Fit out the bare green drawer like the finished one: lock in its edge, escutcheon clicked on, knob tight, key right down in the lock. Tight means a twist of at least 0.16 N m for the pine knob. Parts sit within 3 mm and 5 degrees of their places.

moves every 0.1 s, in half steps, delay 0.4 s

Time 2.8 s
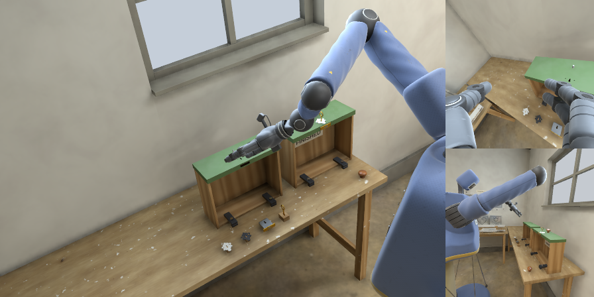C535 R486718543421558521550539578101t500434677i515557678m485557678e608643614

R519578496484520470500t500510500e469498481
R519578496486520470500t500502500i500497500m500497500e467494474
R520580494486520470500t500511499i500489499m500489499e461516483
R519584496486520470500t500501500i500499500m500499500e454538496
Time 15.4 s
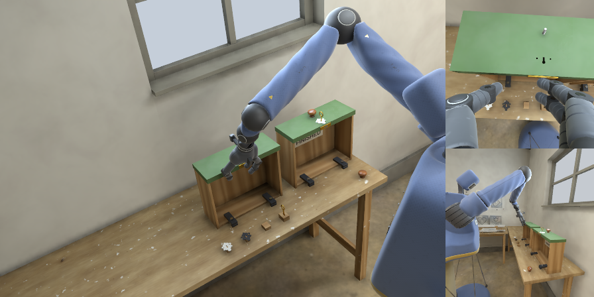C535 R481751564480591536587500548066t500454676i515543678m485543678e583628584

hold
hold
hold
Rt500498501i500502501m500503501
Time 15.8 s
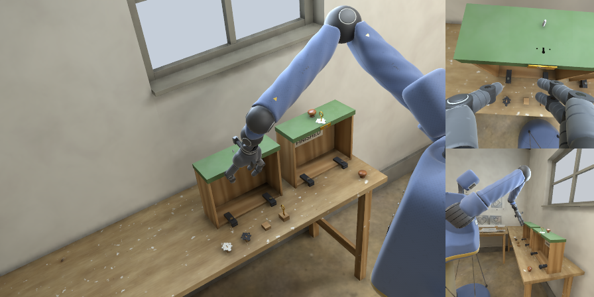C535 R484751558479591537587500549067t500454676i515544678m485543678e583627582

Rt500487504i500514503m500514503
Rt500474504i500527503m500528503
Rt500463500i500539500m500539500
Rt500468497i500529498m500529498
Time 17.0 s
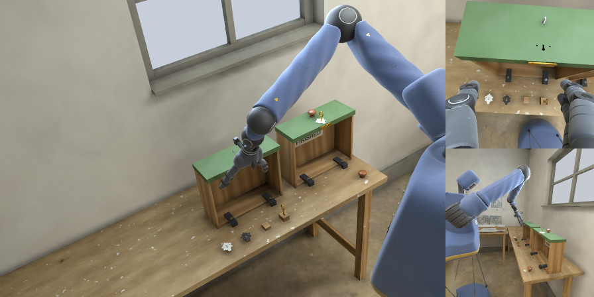C535 R484751558479591537587500549152t500407677i515591678m485590678e583626581

R451542444486498491500t500507500i500489500m500489500
R451544442484498490500t500506500i500489500m500488500
R453546445482496490500t500506500i500489500m500488500e448552487
R454548447480496489500t500507499i500489500m500488500
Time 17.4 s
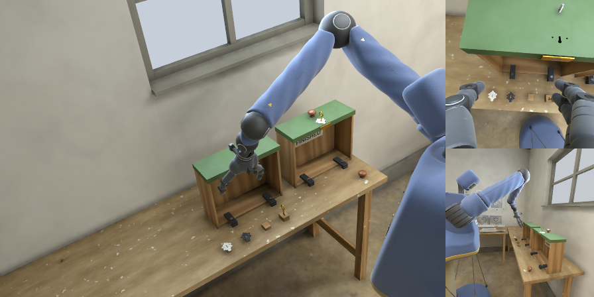C535 R479756552482593533587499550135t500421677i515578679m485577678e578630579

R457554452480498489500t500508499i500489500m500488500
R460562457480498489500t500508500i500489500m500488500
R467568462482496490500t500509500i500489500m500488497
R474574470483496492500t500509500i500488496m500488492
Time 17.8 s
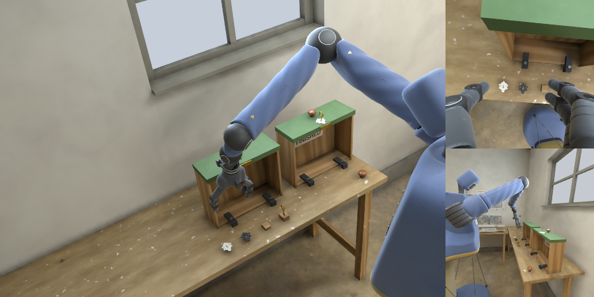C535 R469766540489597521586499551112t500429677i515564678m485562678e566640576

R481576475487498495500t500510500i500488491m500487486
R487576485489500495500t500509500i500488485m500489486
R494568490493500496500t500509498i500490486m500496492
R499560494t500512491i500497493m500498496
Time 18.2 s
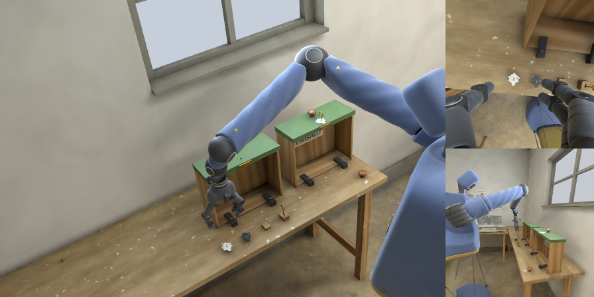C535 R461780531497600507585499553087t500439677i515550678m485547676e556653574

R501548496t500512486i500498496
R502536498t500511487i500500499m500500499
R502522498t500510498i500495498m500496498
Rt500497504i500500499m500500499
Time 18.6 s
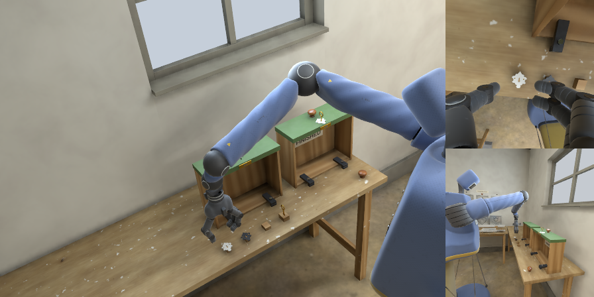C535 R458796528501600500584499554061t500451675i515534662m485535662e550667574

Rt500499499
Rt500501496i500499500m500499500
Rt500508495i500494498m500494498
R500498500t500501496i500501501m500501501
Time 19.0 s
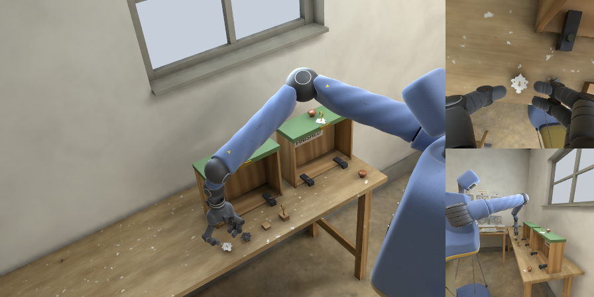C535 R458803528501600500584500554046t500465663i515533660m485533660e548673575

Ri500503501m500503501
R502498500i500504501m500504501
R502498500
hold
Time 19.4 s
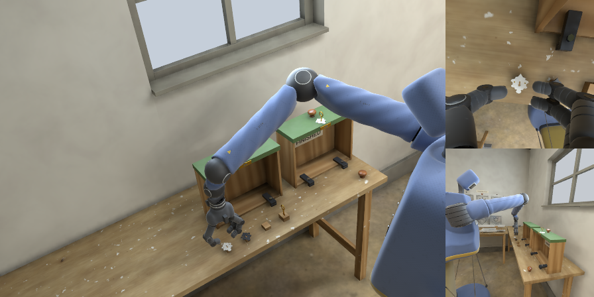C535 R458803528500600500584500554040t500468661i515530659m485530659e548673575

hold
hold
R503516495
R506536491e491522496
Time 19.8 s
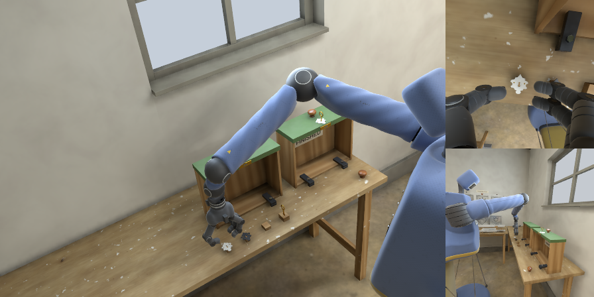C535 R458803529500600500584500554046t500465659i515534660m485534660e548673575

R506544489500502500500
R504540493
R503534497
R502524498
R503512497
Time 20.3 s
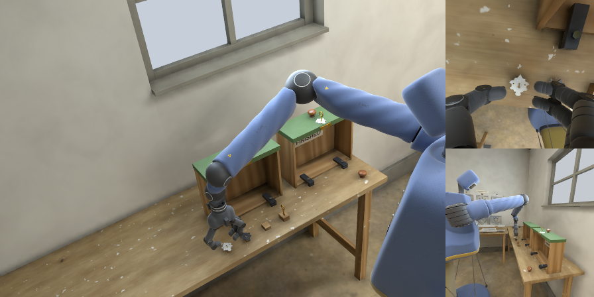C535 R459807528500600500584500554046t500465659i515534660m485534660e547675575

hold
R500498498
hold
Rt500503500i500496500m500496500
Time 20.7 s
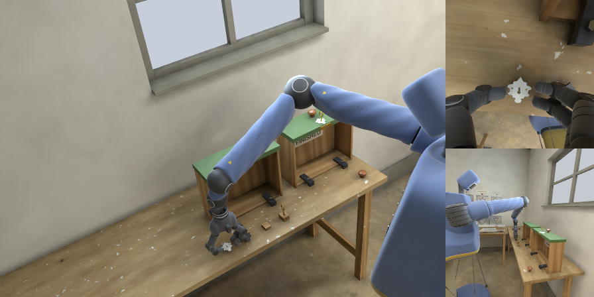C535 R459815527501600500585500553046t500465659i515534660m485534660e546680575

Rt500510500i500488500m500488500
Rt500510500i500488500m500488500
Rt500505500i500495500m500495500
Rt500498500
Rt500500498i500499499m500499499
Rt500501498i500498499m500498499
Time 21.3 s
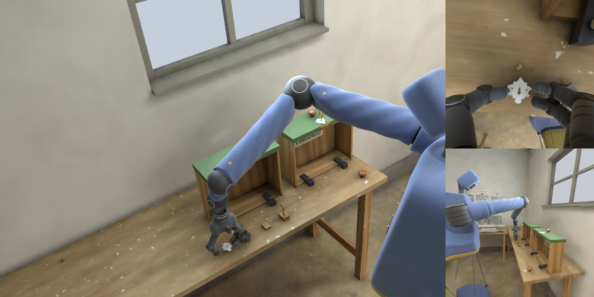C535 R459815527500600500585500553039t500469659i515530660m485530660e546680575

Rt500504498i500497499m500497499
hold
Rm500497499
Ri500497499
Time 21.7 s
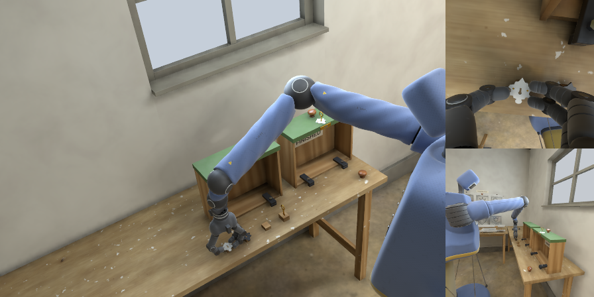C535 R459815527500600500585500553032t500471658i515525660m485525660e546680575

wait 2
R500496498
R500494498
R500492498
R502490500t500502500i500498500m500497500
R502486500
R500480498i500497500
R500468498t500503499i500497499m500497499
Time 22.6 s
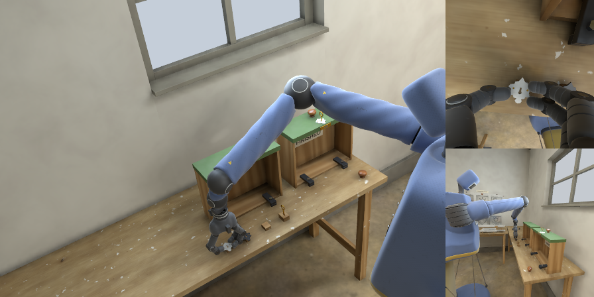C535 R459815527500600500585500553027t500473657i515523659m485523660e546680575

R502452500
R507430506
R512414511
R522404521
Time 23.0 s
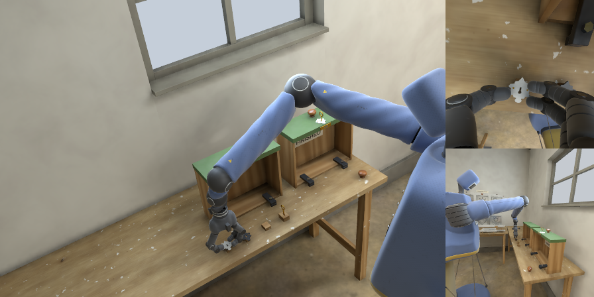C535 R459812527500600500585500553027t500473658i515522660m485522660e546678575

R532404530
R537404537
R540406540e555436530
R542406542
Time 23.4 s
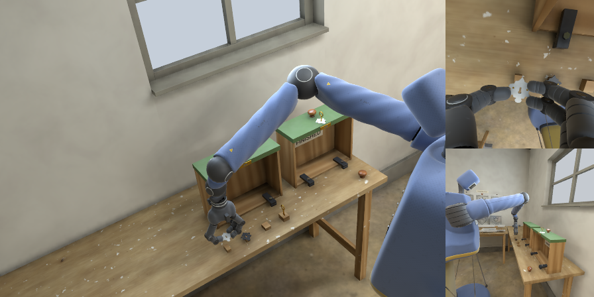C535 R460799528500600500585500553027t500473658i515522660m485522660e550670576

R542406542
R542408542
R542408542
R540408542
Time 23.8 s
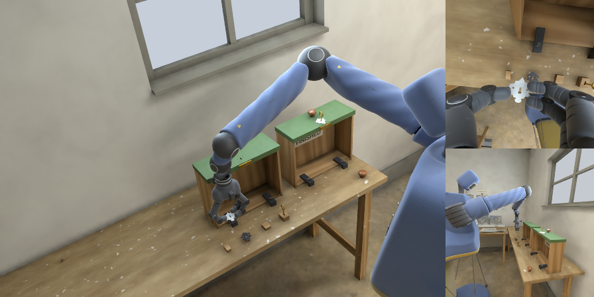C535 R467782534500600500585500553027t500473658i515522660m485522660e561656583

R540412543500498498500
R534424559e556456514
R527440571e550466515
R518466578e537486518
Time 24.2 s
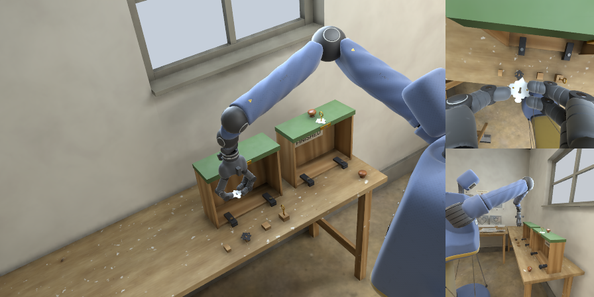C535 R477760545499600500585501553027t500473658i515522660m485522660e575643589

R508486575e522500519
R503500568e513506517
R500502555e508506512
R501504541
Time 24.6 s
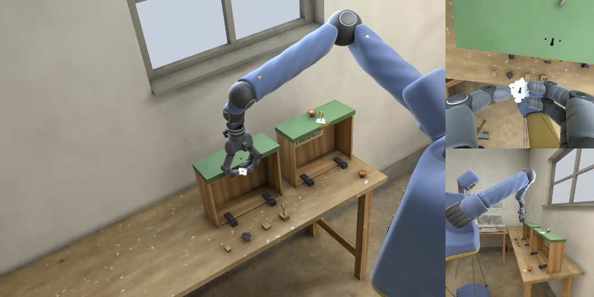C535 R485744557500600500584501554027t500473658i515522660m485522660e587633593

R502502529
R501498515
hold
hold
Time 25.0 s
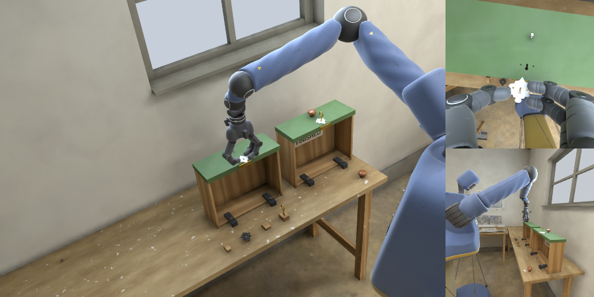C535 R486742571500600499584500554027t500473658i515522660m485522660e592633597

hold
hold
hold
R501498496
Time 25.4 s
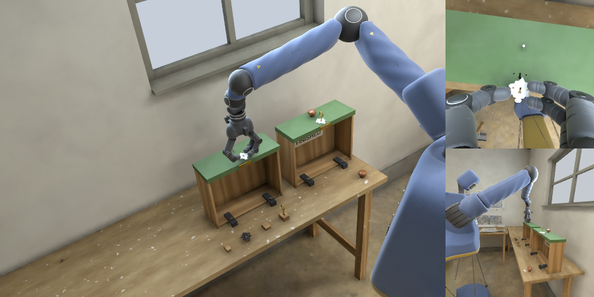C535 R486743577500600499584500554027t500473658i515522660m485522660e593633597

R499498494
hold
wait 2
R496498507500496500500
R491500514500492500500
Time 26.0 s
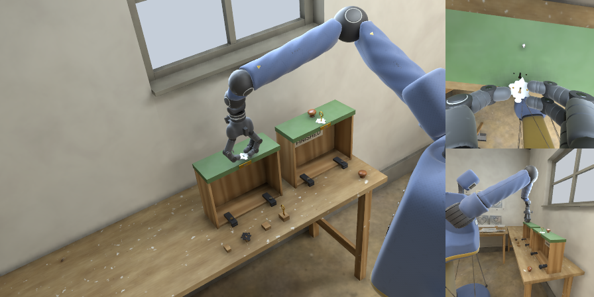C535 R486743577500600500584500554027t500473658i515522660m485522660e593633597

R488502518500492500500
R488506516502494500500
R492510510502496500500
R495512503
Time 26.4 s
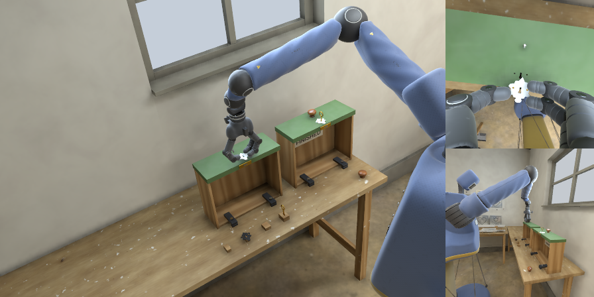C535 R486743577500600500584500555027t500473658i515522660m485522660e593633597

R498512498
R499508496
R501506496
R500504498
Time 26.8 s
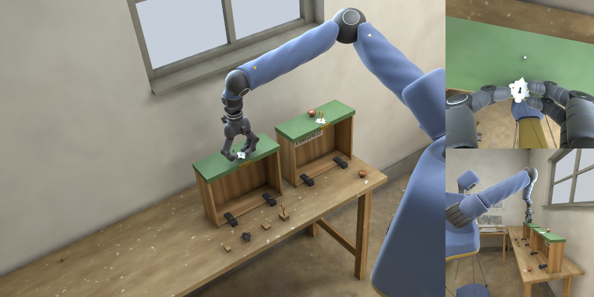C535 R483745581500600500581500559027t500473658i515522660m485522660e591634597

hold
R498500498
hold
hold
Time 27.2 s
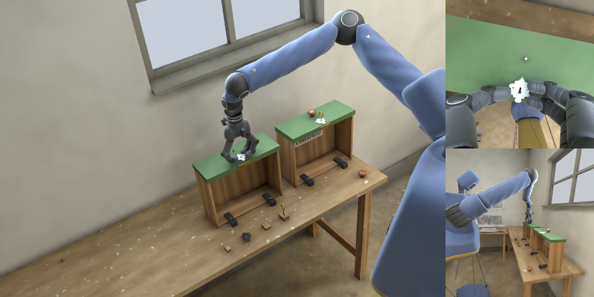C535 R483747581500600500581500559027t500473658i515522660m485522660e590636597

Rt500504499m500497499
Rt500501499i500501499m500500499
Rt500496500i500507500m500507500
Rt500492500i500511500m500511500
